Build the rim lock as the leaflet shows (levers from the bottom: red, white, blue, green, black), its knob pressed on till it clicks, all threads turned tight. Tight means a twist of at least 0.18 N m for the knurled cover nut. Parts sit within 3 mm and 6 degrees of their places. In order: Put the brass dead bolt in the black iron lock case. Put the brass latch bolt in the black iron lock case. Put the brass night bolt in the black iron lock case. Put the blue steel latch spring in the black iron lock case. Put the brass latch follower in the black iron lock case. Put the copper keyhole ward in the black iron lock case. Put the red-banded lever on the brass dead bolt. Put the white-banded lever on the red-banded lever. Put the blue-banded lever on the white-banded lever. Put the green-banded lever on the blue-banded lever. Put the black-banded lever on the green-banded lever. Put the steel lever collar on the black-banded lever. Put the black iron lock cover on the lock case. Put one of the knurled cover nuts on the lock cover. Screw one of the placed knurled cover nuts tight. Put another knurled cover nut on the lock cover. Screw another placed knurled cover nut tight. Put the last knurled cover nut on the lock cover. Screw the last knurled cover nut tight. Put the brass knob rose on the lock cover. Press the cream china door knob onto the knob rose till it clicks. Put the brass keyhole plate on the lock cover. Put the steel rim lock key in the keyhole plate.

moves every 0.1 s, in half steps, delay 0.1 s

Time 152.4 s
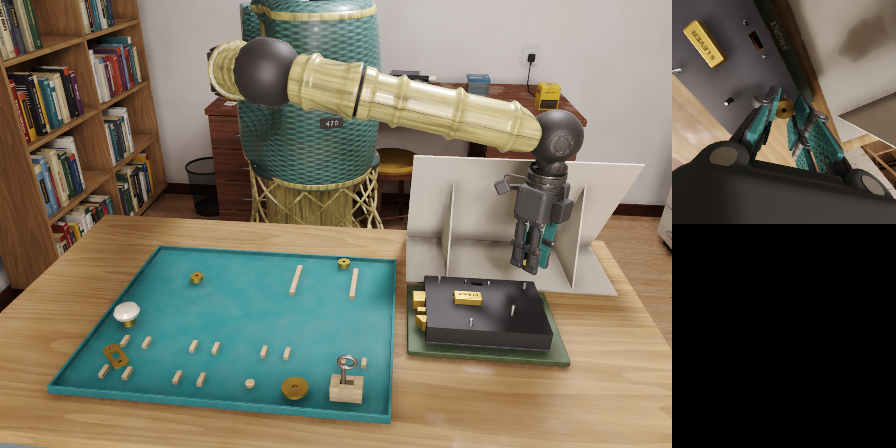C528 R589635459500600500579500562021e472555478

R500528500
R500520500
R500518500
R500516500
R500510500
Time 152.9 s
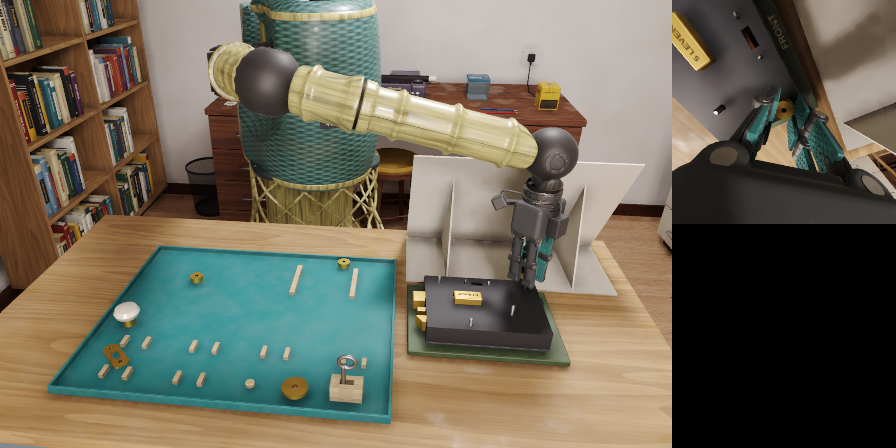C528 R589642459501600500579500562021e473559477

hold
hold
R500502500500544500500
R500502500500588500500
R500502500500602500500
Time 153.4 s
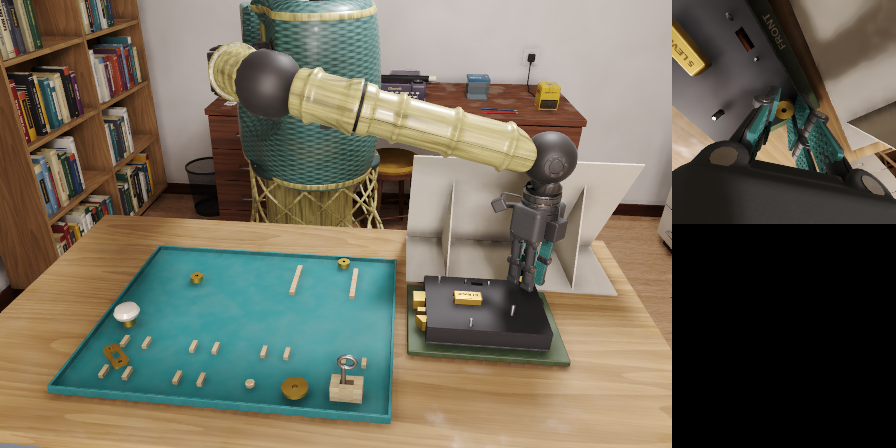C528 R589643459501600500586499550021e473559478

R500502500500604500500
R500502500500604500500
R500502500500602500500
R500502500500602500500
R500502500500604500500
